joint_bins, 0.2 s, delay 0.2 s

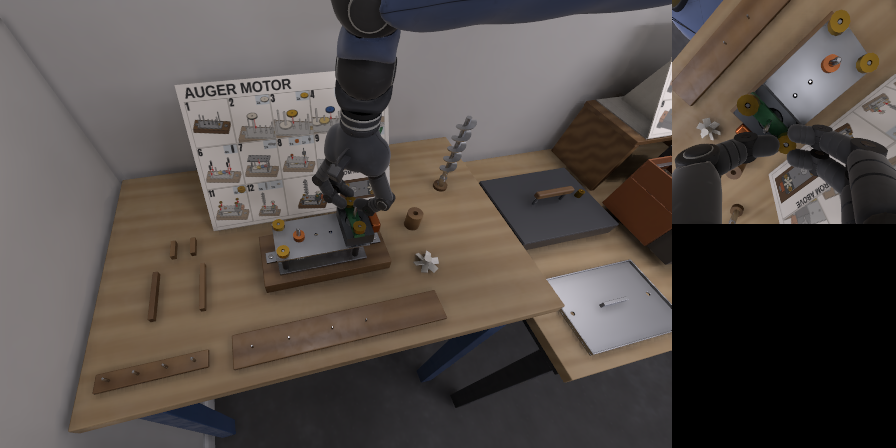R joints 103 28 -114 85 -74 13 114, 870 -176 125, -1 0 -100, 84 54 -1, 8, tips 0 -17 157, 15 13 160, -15 14 159. Torso joints 751. Base. Camera 530 34 588, 53 -28 -80, -42 -91 4

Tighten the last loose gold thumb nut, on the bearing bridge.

130 127 124 128 131 130 129 17 128 121 130 128 134 130 128 134 130 128 128 128 128
